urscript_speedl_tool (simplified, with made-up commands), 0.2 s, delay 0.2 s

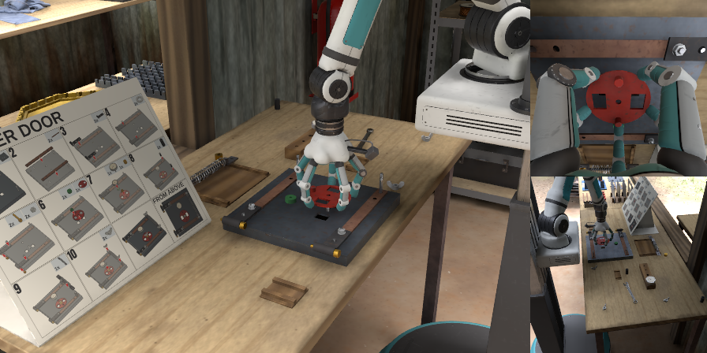R 121 634 1194, 0 100 0, -100 0 -8, 95, tips 0 -56 146, 53 -17 146, 32 44 146, -32 45 146, -53 -17 146. Base. Camera 704, -1 44 90, 100 3 0

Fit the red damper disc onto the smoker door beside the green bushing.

speedl(in_tool([0.001, 0.005, 0.015, 0.00, 0.00, 0.00]), a=5)
rq_move(126)
set_thumb([0.000, 0.000, 0.000])
set_index([0.000, 0.000, 0.000])
set_middle([0.000, 0.000, 0.000])
set_ring([0.000, 0.000, 0.000])
set_little([0.000, 0.000, 0.000])
set_base([0.000, 0.000, 0.00])
